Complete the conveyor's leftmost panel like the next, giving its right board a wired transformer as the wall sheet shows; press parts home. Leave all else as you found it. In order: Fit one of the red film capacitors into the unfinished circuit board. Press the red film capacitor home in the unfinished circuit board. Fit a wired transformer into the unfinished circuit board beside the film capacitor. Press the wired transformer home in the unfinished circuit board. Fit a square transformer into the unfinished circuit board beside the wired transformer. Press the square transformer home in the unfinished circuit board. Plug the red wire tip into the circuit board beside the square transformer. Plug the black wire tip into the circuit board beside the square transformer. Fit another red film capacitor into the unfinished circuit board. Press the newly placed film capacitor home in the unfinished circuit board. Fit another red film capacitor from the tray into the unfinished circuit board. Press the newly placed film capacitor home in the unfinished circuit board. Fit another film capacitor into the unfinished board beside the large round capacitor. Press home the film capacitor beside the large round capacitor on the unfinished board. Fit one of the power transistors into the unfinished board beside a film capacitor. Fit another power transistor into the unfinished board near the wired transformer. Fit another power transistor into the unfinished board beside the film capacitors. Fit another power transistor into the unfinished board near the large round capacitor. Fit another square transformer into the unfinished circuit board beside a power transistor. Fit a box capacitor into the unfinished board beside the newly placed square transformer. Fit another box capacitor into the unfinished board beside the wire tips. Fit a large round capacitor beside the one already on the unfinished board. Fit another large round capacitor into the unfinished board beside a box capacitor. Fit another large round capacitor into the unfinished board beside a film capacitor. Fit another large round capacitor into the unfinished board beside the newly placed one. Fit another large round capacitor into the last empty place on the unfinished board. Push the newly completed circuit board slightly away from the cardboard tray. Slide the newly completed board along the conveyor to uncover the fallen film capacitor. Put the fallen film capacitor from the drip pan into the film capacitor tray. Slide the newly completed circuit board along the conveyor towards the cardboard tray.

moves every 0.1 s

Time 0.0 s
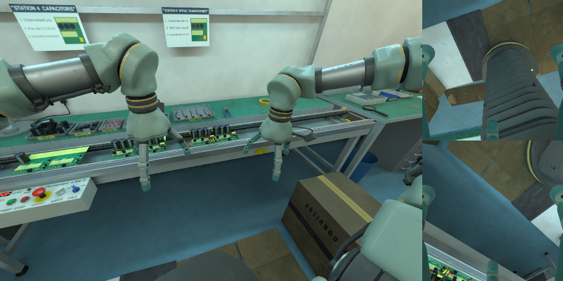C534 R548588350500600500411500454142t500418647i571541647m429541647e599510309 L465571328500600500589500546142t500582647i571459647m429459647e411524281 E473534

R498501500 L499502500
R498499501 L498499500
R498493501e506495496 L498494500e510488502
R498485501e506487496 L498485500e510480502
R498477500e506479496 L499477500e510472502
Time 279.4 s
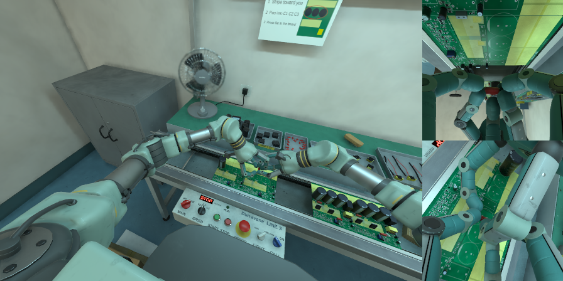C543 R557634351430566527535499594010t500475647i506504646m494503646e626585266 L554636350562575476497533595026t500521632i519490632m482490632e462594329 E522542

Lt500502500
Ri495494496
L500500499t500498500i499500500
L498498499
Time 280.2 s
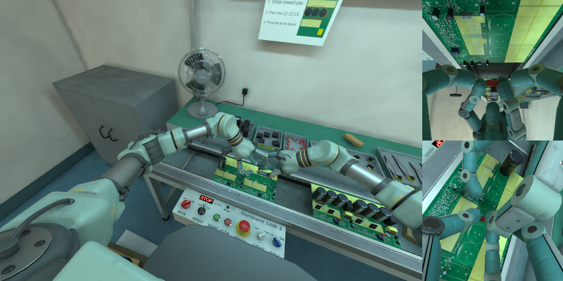C543 R557633351430566527535499594010t500475647i507504646m494503646e626585266 L551632351562575476497532595047t500532634i527485634m473485634e459592330 E522542

L490487503
L493490502
Rt500510496i495495497m505494497 L496494500
hold
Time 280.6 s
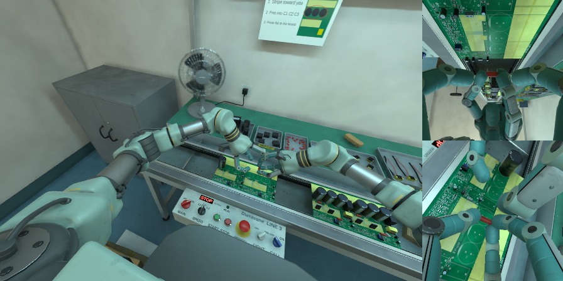C543 R557633351430566527535499594010t500475647i507504647m494503646e626585266 L548628352562575476497532595049t500533634i528484634m472484634e457589331 E522542

hold
hold
R502500495492508498500 L495502491500497504500t500496499i497502499m503502499
R502498490483515495500 L489502484499494508500t500495499i496502499m504502499
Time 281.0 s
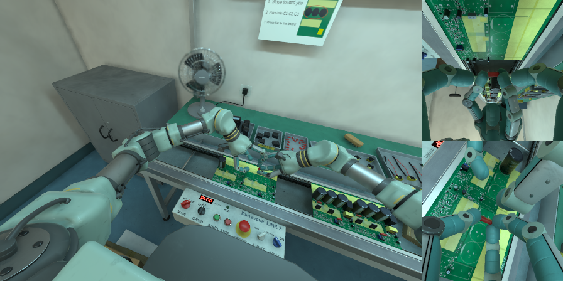C543 R557633350432568527540504591011t500475647i507504647m494503646e626584266 L547628351560576477494532594047t500531634i527484633m473484633e456589331 E522542

R502496487478521493500 L484501478498492510500i496502499
R502496486478522492500t500510496m506493495 L484501477498491510500t500498499i496502499m504502499
R503497487479524492500t500511496i493493495m507492494 L485502477498491510500i497502500
R504497487480525492500t500512495i492492494m508491493 L486502477498491511500t500498500m502501500
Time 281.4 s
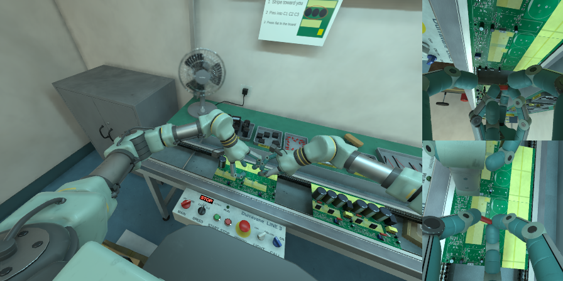C543 R558632346447582524565521573010t500475647i507504647m494503646e629574267 L540629343553583482479533592038t500528633i523487633m477487632e450588331 E522542

R504497487481526492500i491492494 L486502478498491510500t500498500
R503497487482526492500e475466531 L485502478499491510500
R502497487484527491500i492492494e472467532 L485503477499491510500
R502497486485527491500e470471532 L487503476499491510500
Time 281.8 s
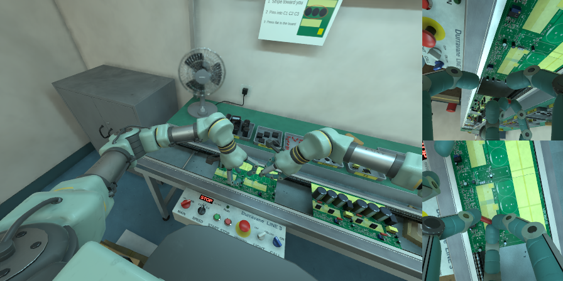C543 R559630341464591519587526541010t500475647i507504647m495503645e628563270 L534629336544589487464531588036t500526633i522487633m477487633e447586331 E522542

R502497486486528491500e468475531 L491506475498491510500
R503498486487529491500t500511496i494493496m506493496e467476531 L494509474498492510500
R503496487488529490500t500512495i492492494m507492494e463477532 L498509475498492510500
R503498487490529489500 L499512474498492510500
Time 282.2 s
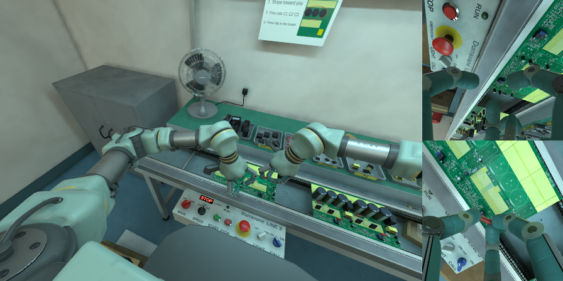C543 R561630337482597514598518503010t500475647i507504646m494503645e625555274 L531632327534593489451527583036t500526633i522487633m477487633e449586332 E522542

R502498487491529489500t500510496i494493496m505493496 L500512474498492509500
R502499487493529489500i496494497m504494497 L500511474498492509500
R502506488495527489500t500511496i495493496m505493496 L500512474499492509500
R503515490496523490500t500512495i493492495m507492495 L501512475499492509500
